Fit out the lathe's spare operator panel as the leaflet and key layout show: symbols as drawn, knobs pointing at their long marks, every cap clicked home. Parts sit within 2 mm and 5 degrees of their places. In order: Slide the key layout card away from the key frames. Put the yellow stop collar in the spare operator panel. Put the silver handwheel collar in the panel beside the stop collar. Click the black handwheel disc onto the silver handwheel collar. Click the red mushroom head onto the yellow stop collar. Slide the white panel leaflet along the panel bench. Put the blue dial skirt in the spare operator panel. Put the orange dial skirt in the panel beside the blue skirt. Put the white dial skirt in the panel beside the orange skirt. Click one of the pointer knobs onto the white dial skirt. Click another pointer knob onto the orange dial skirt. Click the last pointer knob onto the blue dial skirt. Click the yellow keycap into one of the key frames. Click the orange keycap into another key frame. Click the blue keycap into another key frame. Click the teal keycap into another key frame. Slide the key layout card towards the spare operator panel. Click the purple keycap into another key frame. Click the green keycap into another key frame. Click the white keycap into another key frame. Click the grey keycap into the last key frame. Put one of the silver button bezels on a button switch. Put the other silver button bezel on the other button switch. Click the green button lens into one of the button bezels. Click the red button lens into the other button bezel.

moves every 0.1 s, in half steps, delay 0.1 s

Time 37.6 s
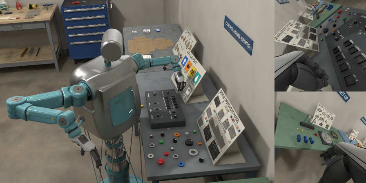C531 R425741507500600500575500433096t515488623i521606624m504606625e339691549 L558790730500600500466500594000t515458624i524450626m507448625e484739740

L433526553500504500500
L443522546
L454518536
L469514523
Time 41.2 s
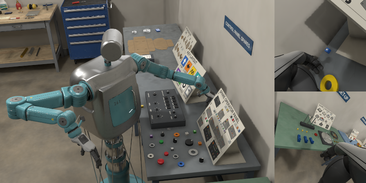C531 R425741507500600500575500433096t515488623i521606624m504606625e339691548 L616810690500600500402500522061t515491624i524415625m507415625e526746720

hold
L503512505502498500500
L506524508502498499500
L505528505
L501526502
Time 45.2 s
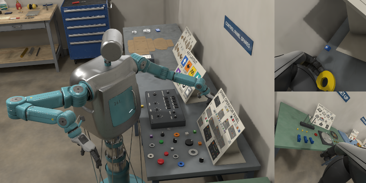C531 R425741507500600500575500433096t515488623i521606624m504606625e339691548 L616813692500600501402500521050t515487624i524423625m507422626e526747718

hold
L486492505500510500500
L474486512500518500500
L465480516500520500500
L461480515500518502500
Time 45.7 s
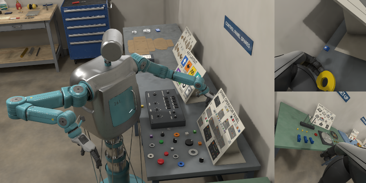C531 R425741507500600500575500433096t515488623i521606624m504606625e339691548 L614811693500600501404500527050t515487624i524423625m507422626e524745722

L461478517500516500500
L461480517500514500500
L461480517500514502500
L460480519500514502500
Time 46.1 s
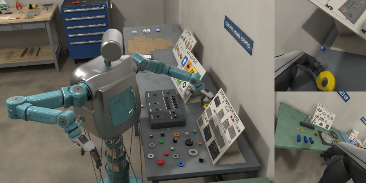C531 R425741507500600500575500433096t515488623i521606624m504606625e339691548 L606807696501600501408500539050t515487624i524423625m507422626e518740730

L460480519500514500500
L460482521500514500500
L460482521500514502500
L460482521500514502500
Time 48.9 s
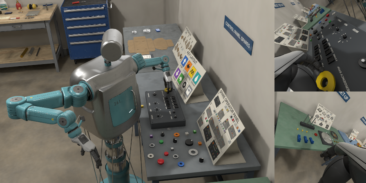C531 R425741507500600500575500433096t515488623i521606624m504606625e339691549 L540797744500600500470500595049t514487625i524423625m507422625e473740739

L500506500
L500514500
L500518500
L500520500
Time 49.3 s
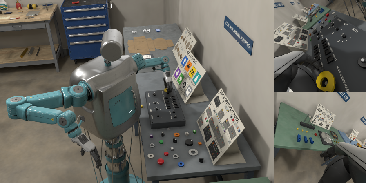C531 R425741507500600500575500433096t515488623i521606624m504606625e339691548 L540798744500600500469500595049t514487624i524423626m507422625e474740739

L500518500
L500516500
L500512500
L500508500
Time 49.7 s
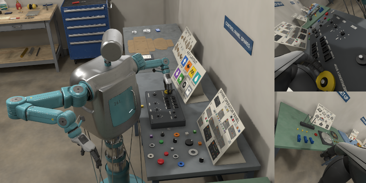C531 R425741507500600500575500433096t515488623i521606624m504606625e339691548 L540802744500600500469500595049t514487624i524423626m507422625e474742738

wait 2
Lt501496500i500502500m500502500
L500500500t500499500i500501500m500501500
Lt500501500i500499500m500499500
L500496500t500501500i500499500m500499500
L500484500t500502500i500498500m500498500
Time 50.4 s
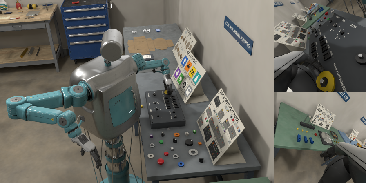C531 R425741507500600500575500433096t515488623i521606624m504606625e339691548 L540803744500600500469500595051t514488624i524423626m507422625e475742738

L499468498t500502500i500497500m500497500
L500456482500508500500t500504500i500493500m500494500
L503450462500516500500t500502500e495504497
L507442440500522500500t501501500m500497500e501508496
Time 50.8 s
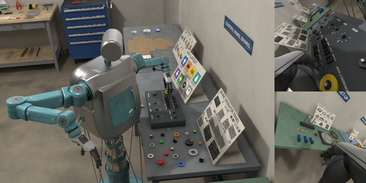C531 R425741507500600500575500433096t515488623i521606624m504606625e339691548 L540797743500600500471500596057t514491624i524419626m507418625e473740739

L511438424500528500500
L515438413500530500500
L516442409498528501500
L517448405498524501500
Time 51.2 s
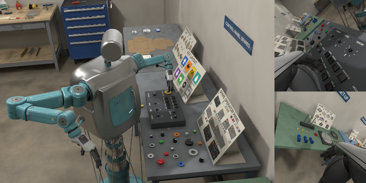C531 R425741507500600500575500433096t515488623i521606624m504606625e339691548 L542785728500600501490499599061t515491624i524415626m507415625e474740739

L520456402498522500500
L519466398498516500500
L516478395
L506494392500494500500
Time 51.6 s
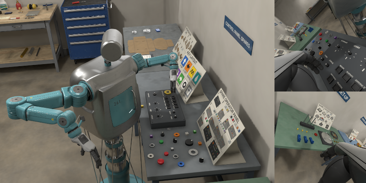C531 R425741507500600500575500433096t515488623i521606624m504606625e339691548 L546775708500600501505499600061t515491624i524415626m507415625e482740740

L495512394498484500500
L481530401498474500500
L469542410498468500500
L463544425498466500500
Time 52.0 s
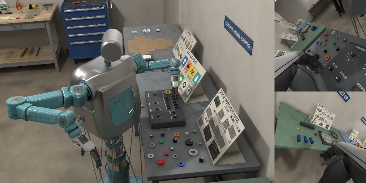C531 R425741507500600500575500433096t515488623i521606624m504606625e339691548 L545777686500600501496499600061t515491624i524415626m507415625e484744737

L462542439498468500500
L466536454498474500500
L473528467498480500500
L483516484498488500500
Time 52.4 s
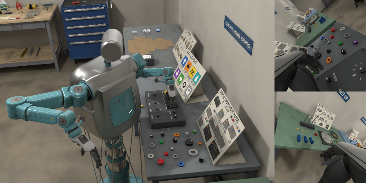C531 R425741507500600500575500433096t515488623i521606624m504606625e339691548 L537786673500600501474499597061t515491624i524415626m507415625e474750731

L493506494
hold
hold
B500499501
B500498506
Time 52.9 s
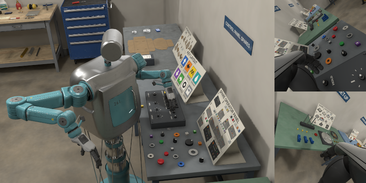C531 R425741507500600500575500433096t515488623i521606624m504606625e339691549 L535788670500600500469500595061t515491624i524415626m507415625e470752730

B500494516
B501490528
B501486539
B501483549
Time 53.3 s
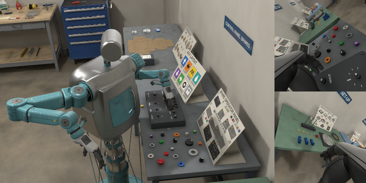C531 R430741505500600500578500437096t515488623i521606624m504606625e342691542 L532788673500600500465500594061t515491624i524415626m507415625e465752729

B502480558
B503477565
B503475571
B503474575
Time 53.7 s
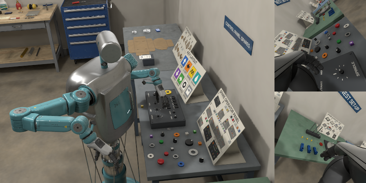C531 R447741498500600500587500451096t515488623i521606624m504606625e354691520 L519788682500600500449500586061t515491624i524415626m507415625e443752725

B503474577
B503474577
B503474576
B503474573
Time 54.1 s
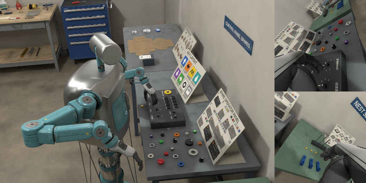C531 R473741495500600500596500473096t515488623i521606624m504606625e377691494 L500788690500600500431500572061t515491624i524415626m507415625e416752715

B502476568
B502479561
B502482553
B501485544
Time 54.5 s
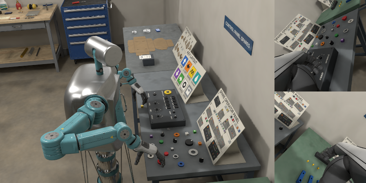C531 R496741496500600500600500493096t515488623i521606624m504606625e402691476 L482787692500600500417500556061t515491624i524415626m507415625e394752700

B501489534
B500492523
B500496511
hold
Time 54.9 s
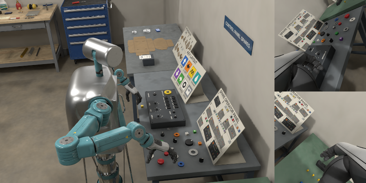C531 R507741499500600500600500504096t515488623i521606624m504606625e416691469 L472787693500600500412500547061t515491624i524415626m507415625e385752690

hold
hold
hold
L510480502500504500500t500501500m500499500
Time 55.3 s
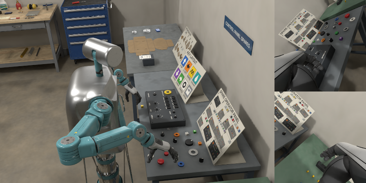C531 R508741499500600500600500505096t515488623i521606624m504606625e417691469 L472788693500600500411500546061t515491624i524415626m507415625e384752690

L523460506500508500500
L546448505500516500500
L567446502500522500500
L584446494500526500500
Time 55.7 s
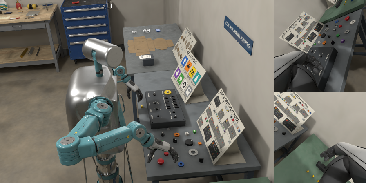C531 R508741499500600500600500505096t515488623i521606624m504606625e417691469 L477781694500600500414500552062t515492624i524415626m507415625e390751698

L593446482498528500500
L596448470498528500500
L593452459500526500500
L589456448500522498500e621454553
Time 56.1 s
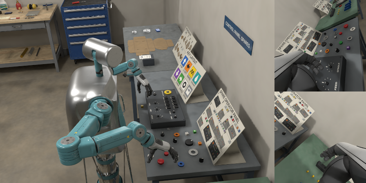C531 R508741499500600500600500505096t515488623i521606624m504606625e417691469 L495770690499600500426500568062t515492624i524415626m507414625e414746718

L585458439499518498500e619458534
L579462431499514498500e616474512
L574466428499510498500e614498489
L572470419499508498500e616520465
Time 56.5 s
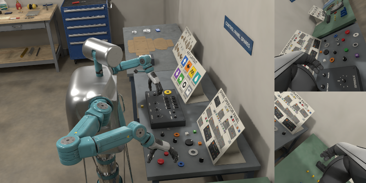C531 R508741499500600500600500505096t515488623i521606624m504606625e417691469 L513761679499600501436499577062t515492624i524415626m507414625e439737727

L569472412499506498500
L566476409499504498500
L562480406
L557484403498498500500
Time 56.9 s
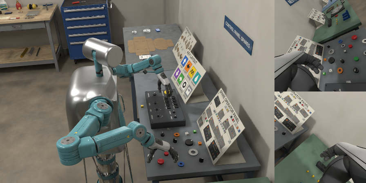C531 R508741499500600500600500505096t515488623i521606624m504606625e417691469 L527755662500600501439499579062t515492624i524415626m507414625e463741718

L555488402498494500500
L553496402499492498500
L551502401500490498500
L548508399500488498500
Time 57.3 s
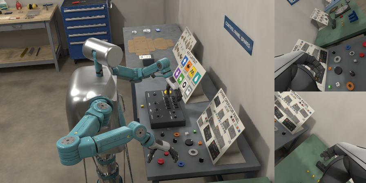C531 R508741499500600500600500505096t515488623i521606624m504606625e417691469 L539753642499600500437499577062t515492624i524415626m507414625e481742703

L546514398499486498500
L543526401498484500500
L543534403498480500500
L540546407499480498500
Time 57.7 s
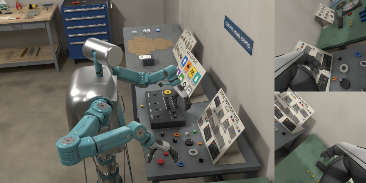C531 R508741499500600500600500505096t515488623i521606624m504606625e417691469 L549756621499600501430499571062t515492624i524415626m507414625e492743685

L537556410499480498500
L532570419499478498500
L528582429499478498500
L523592440499480498500
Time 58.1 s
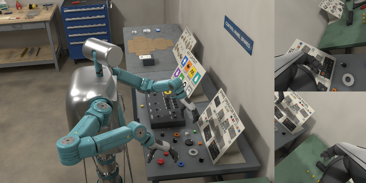C531 R508741499500600500600500505096t515488623i521606624m504606625e417691469 L557767603499600500420499560062t515492624i524415626m507414625e495745669

L520600451500484500500
L515606463500486500500
L511608472499488498500e487514470
L505602481499492498500e497504487
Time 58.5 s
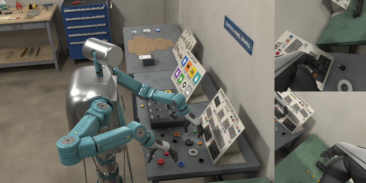C531 R508741499500600500600500505096t515488623i521606624m504606625e417691469 L562786592499600501413499549062t515492624i524415626m507414625e493748657

L504590491e502496492
L503574497498498500500e502496492
L500558500e501496494
L500534502e500498498
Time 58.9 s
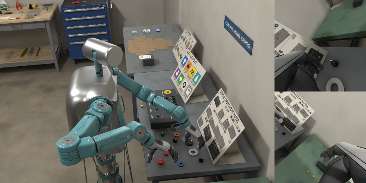C531 R508741499500600500600500505096t515488623i521606624m504606625e417691469 L563805589500600501411500546062t515492624i524415626m507414625e493748654

L500514502
hold
hold
hold
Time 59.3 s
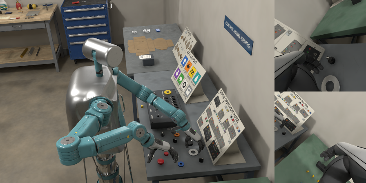C531 R508741499500600500600500505096t515488623i521606624m504606625e417691469 L563809589500600500411500546062t515492624i524415626m507414625e493748653

L499512504500498500500
L500524506e500500500
L499530504e505494497
L501528502e506492493
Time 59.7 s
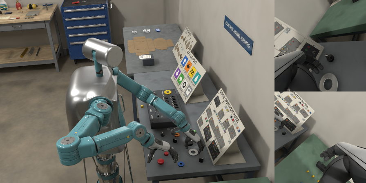C531 R508741499500600500600500505096t515488623i521606624m504606625e417691469 L563813590500600500411500545062t515492624i524415626m507414625e493748653

L500526500e502494490
L500522500e502496490
hold
hold
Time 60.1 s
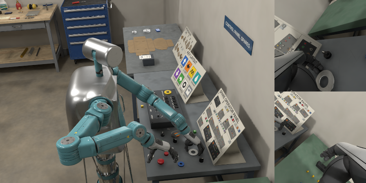C531 R508741499500600500600500505096t515488623i521606624m504606625e417691469 L563817590500600500411500545062t515492624i524415626m506415625e494747651

Li499499500
hold
Lm500498500
Lt500494500i500504500m500505500
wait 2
Lt500495500i500505500m500505500
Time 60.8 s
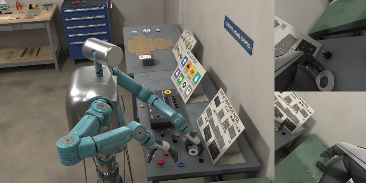C531 R508741499500600500600500505096t515488623i521606624m504606625e417691469 L563817590500600500411500545057t515490624i524417626m506419625e494746651

Lt500495500m500505500
Lt500500501i500505500m500499500
Li500505500m500499500
Lt500499500i500501500m500501500
Lt500495500i500501500m500503500
Lt500494499i500502499
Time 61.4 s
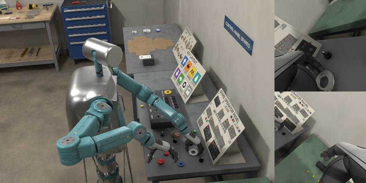C531 R508741499500600500600500505096t515488623i521606624m504606625e417691469 L563817590500600500411500545053t515489625i524421626m506420625e494746651

hold
Lm500503500
Lt501494500
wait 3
L500502500e503492503
L500500500e507490504
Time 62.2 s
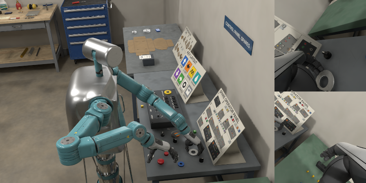C531 R508741499500600500600500505096t515488623i521606624m504606625e417691469 L563817590500600500411500545052t515488625i524421625m506420625e494746651

L500496502e507492506
L498492501e506492508
L500490500e506490508
L500488500
